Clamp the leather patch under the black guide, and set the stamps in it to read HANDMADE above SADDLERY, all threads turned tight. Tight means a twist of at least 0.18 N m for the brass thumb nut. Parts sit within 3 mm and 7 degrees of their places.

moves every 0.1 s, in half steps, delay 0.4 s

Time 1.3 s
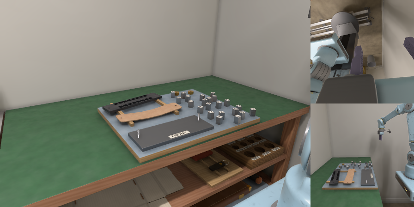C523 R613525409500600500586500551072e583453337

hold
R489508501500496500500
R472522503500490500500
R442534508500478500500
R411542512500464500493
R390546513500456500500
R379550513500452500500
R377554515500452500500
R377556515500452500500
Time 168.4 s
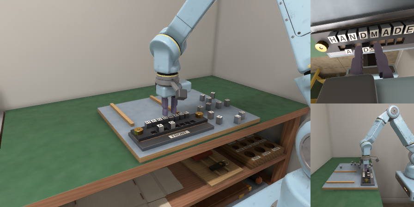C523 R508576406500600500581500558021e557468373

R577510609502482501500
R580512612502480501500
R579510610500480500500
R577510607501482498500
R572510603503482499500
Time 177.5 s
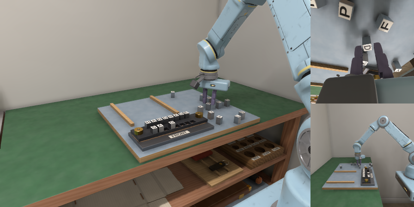C523 R544586446500600500587500452021e566480389

hold
R500498500
R500484500500500500494e511494493
R501468498500498500500e513486487
R498460493500490500500e507480481
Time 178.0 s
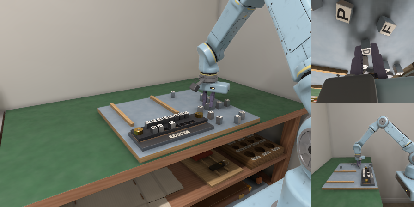C523 R544587446500600500587500451015e566481390

R488460485500478500500
R472466465500452500500
R458474445500424500500
R448482431500406500500
R443484425498396499500
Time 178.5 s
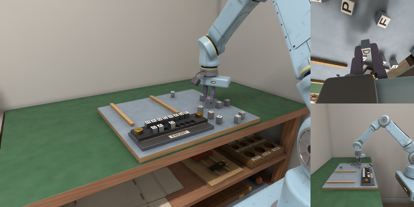C523 R543579444500600500591500459015e568477386

R442488423498392499500
R441492420500390500500e505484479
R442494423499390502500
R443496421500390500500
R441500420500390500500
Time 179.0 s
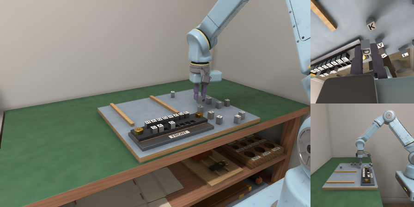C523 R529574426500600500590500545015e567470377

R440504422500390500500
R443506425498394499500
R448508431498404499500e487508513
R461508448499428502500
R476508466499452502500
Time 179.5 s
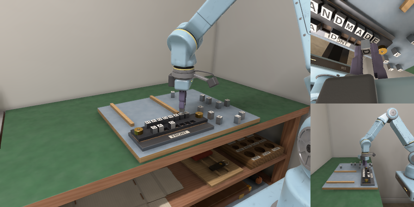C523 R514574404500600500506500600015e566468374

R488504485500478500500
hold
hold
R502500501
hold
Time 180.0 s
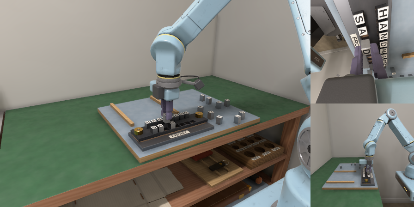C523 R504576392500600500449500586015e563469376

hold
R500510500
R500518500
R500522500
R500522500
R500518500
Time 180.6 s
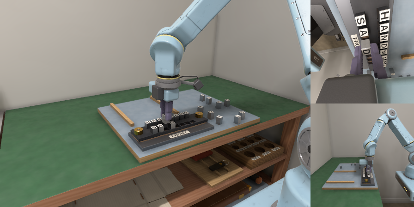C523 R505576392500600500450500586015e563469376

R500516500
R500514500
R500512500
hold
hold
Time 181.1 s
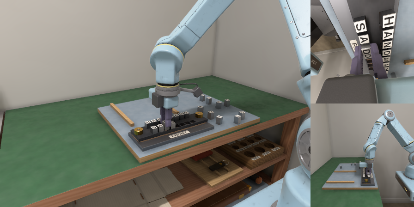C523 R505582392500600500450500586015e560472379

hold
R500502500500500500510
R500502500500500500506
hold
hold
R500496500
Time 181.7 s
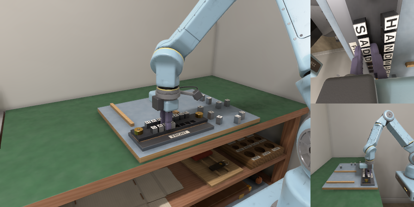C523 R505583392500600500450500586015e559473380

R501490498
R503486497
R503482499
R515480505500498500500
R540482514500496500500
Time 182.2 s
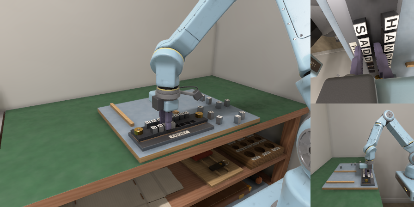C523 R505583392500600500450500586021e560472380

R568486523500494500500
R596492535500494500500e577490486
R613498541500492500500
R618502543500490500500
R617506542500492500500
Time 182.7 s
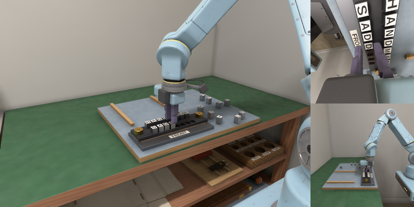C523 R513578394500600500447500585021e567469376

R617510540500492500500
R619512541500490500500
R615512542500490500500
R596512535e563518496
R564510522501496498500e542516500
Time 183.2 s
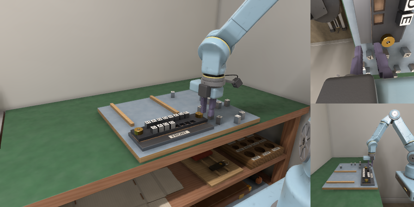C523 R541578405500600500442500581021e585468372

R534506512e521508501
R513502505e506504500
Re500502500
hold
R497500501
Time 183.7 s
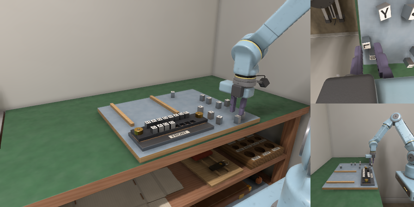C523 R566582414500600500436500577021e603472370

R497504501
R497512501
R497520501
R500522500
R500518500
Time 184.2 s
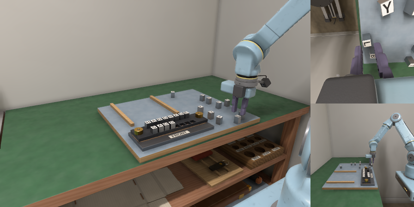C523 R566582414500600500436500577021e603472371

R500512500
R500508500500498500489
hold
hold
hold
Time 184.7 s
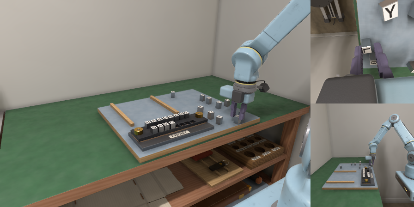C523 R566586414500600500436500577021e603474374

hold
R500500500500500500494
R498488499
R494464498500502500500
R474452491500504500500
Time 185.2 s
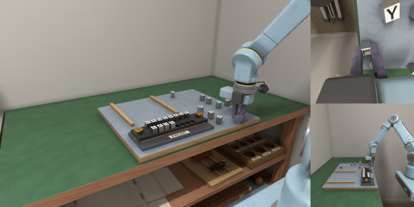C523 R566587414500600500436500577015e603475374

R445456483500506500500
R414468474498508499500
R391476467500508500500
R382484462500510500500
R376490460499510502500
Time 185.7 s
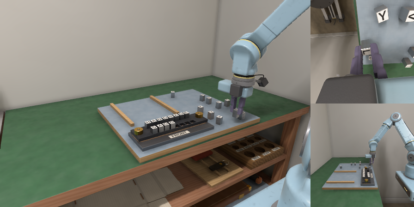C523 R560579412500600501438500578015e599470369

R381496463499510502500e431504521
R387500465500510500500e432508525
R405504469500510500500
R433506479
R464504488
